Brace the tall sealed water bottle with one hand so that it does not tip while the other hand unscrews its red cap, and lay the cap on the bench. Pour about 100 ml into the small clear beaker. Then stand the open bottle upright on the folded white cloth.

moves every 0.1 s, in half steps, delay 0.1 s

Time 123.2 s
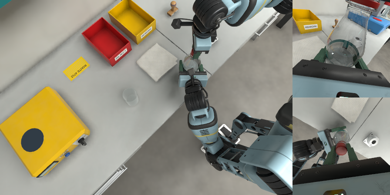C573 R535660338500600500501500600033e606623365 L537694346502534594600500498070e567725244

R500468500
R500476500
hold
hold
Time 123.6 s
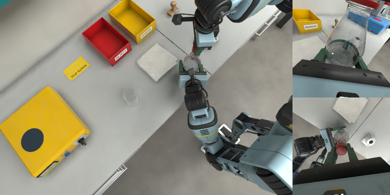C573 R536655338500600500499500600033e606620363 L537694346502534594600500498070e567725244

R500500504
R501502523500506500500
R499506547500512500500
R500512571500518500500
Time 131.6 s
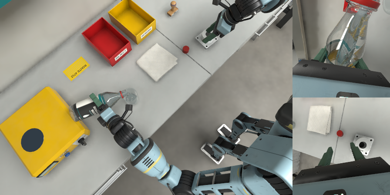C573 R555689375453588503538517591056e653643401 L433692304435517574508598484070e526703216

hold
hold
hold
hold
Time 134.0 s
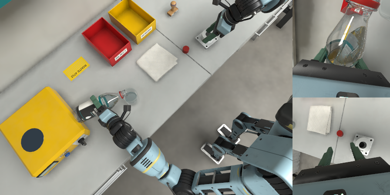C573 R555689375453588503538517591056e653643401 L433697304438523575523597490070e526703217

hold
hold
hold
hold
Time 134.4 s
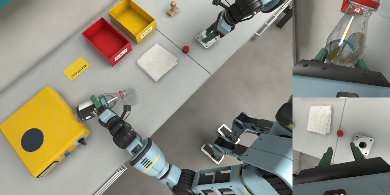C573 R555689375453588503538517591056e653643401 L433697304438523575523597490070e526703217

hold
hold
hold
hold
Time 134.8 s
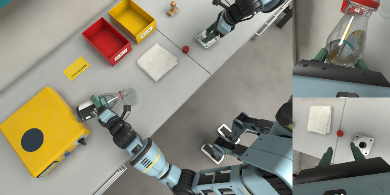C573 R555689375453588503538517591056e653643401 L433697304438523575523597490070e526703217

hold
hold
hold
hold
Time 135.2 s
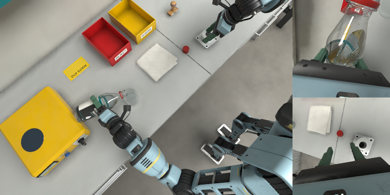C573 R555689375453588503538517591056e653643401 L433697304438523575523597490070e526703217

hold
hold
hold
hold
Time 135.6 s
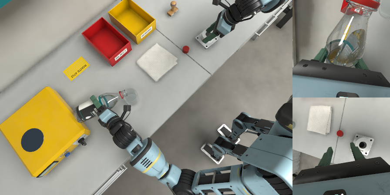C573 R555689375453588503538517591056e653643401 L433697304438523575523597490070e526703217

hold
hold
hold
hold
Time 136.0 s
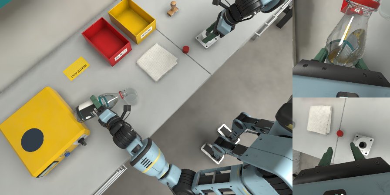C573 R555689375453588503538517591056e653643401 L433697304438523575523597490070e526703217

hold
L514480512504500493500
L530460528509500484500
L543442542510500478500e502512542
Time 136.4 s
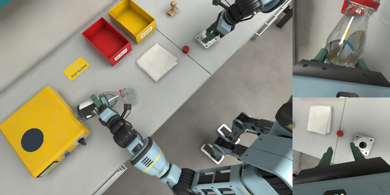C573 R555689375453588503538517591056e653643401 L435695305439524576527596492070e526703217

L553436549511500472500
L557434554513498468500
L556438555514498469500
L558446556514500469500
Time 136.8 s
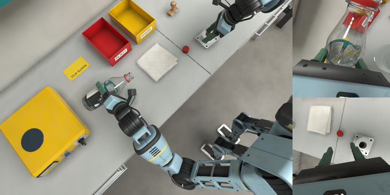C573 R555689375453588503538517591056e653643401 L446682316444530577548588501070e526705228

L558452556514500469500
L560460557514500469500e503498565
L560466557513500468500e509498568
L558472556513500468500
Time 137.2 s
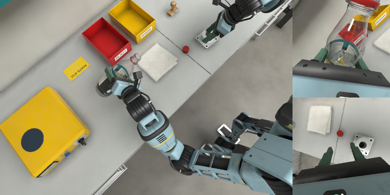C573 R555689375453588503538517591056e653643401 L459673328452535580569572510070e525704241

L558478556514500469500
L559486555514500469500
L561492556514500469500e528504558
L560500557513500468500e535508557
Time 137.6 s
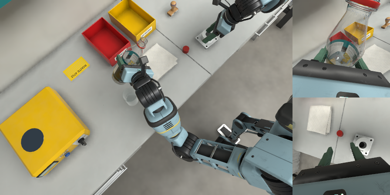C573 R555689375453588503538517591056e653643401 L472669340460537584584551517070e528704254

L560504557513500468500e538508552
L556510555514500469500e542510545
L559518555515500467500e548514542
L559528555514498466500e553516537
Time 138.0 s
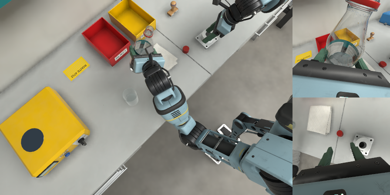C573 R555689375453588503538517591056e653643401 L484671353470537588594527521070e537706265

L557532554513498468500e555516532
L547542544512500474500e553518520
L535552532508500481500e549520506
L518556517503500490500
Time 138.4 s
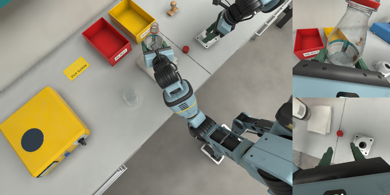C573 R555689375453588503538517591056e653643401 L496679363477535591597503523070e548709272

L506552506502500496500
L503540499
L501524498
L501508498
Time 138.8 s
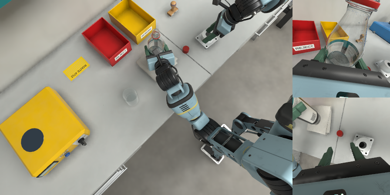C573 R555689375453588503538517591056e653643401 L497689365478534591597500524070e554713270

hold
hold
hold
hold
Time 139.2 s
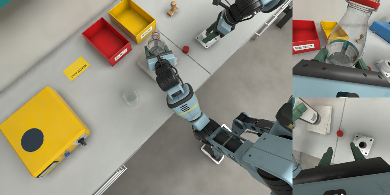C573 R555689375453588503538517591056e653643401 L497689365478534591597500524070e555713269

hold
hold
hold
hold
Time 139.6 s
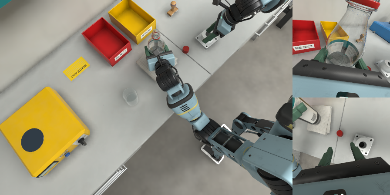C573 R555689375453588503538517591056e653643401 L497689365478534591597500524070e555714269

L500504500498500499539
hold
hold
L500500500
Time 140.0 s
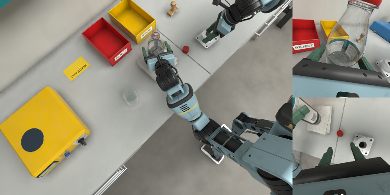C573 R555689375453588503538517591056e653643401 L497690365478534591597500524100e554714269

hold
hold
L501496489
L505490473
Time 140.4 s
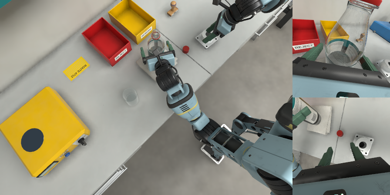C573 R555689375453588503538517591056e653643401 L497690364478534591597500523109e554714269

L510484456
L514476440e509516475
L517470430
L518464428
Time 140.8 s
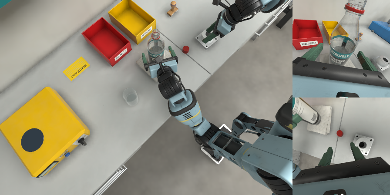C573 R555689375453588503538517591056e653643401 L500686354478534591597500524109e555716265

L517460430
L517456434
L514458444
L510466456e489498494
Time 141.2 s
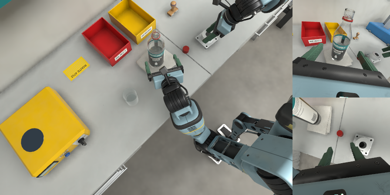C573 R555689375453588503538517591056e653643401 L504677339478534591597500524109e554718259

L506476472
hold
hold
hold
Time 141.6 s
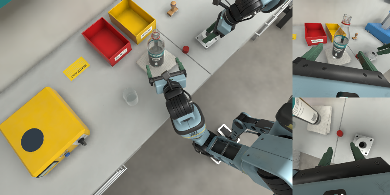C573 R555689375453588503538517591056e653643401 L505673334478535591597500524109e552717258

L500500500
hold
hold
hold
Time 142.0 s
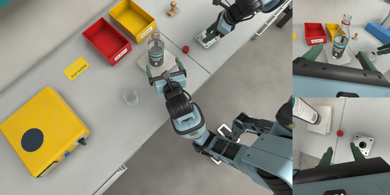C573 R555689375453588503538517591056e653643401 L505673334478534591597500523109e552717258

hold
hold
hold
hold
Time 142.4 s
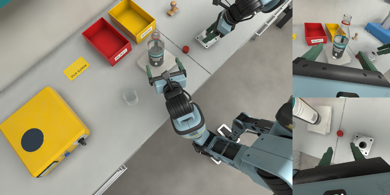C573 R555689375453588503538517591056e653643401 L505673334478535591597500523109e552717258

hold
hold
hold
hold
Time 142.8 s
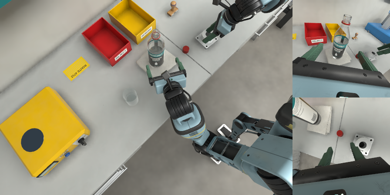C573 R555689375453588503538517591056e653643401 L505673334478535591597500523109e552717258

hold
hold
hold
hold
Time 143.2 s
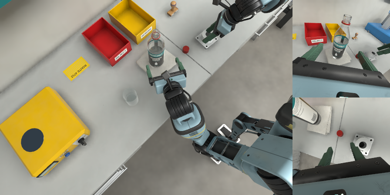C573 R555689375453588503538517591056e653643401 L505673334478535591597500523109e552717258

done
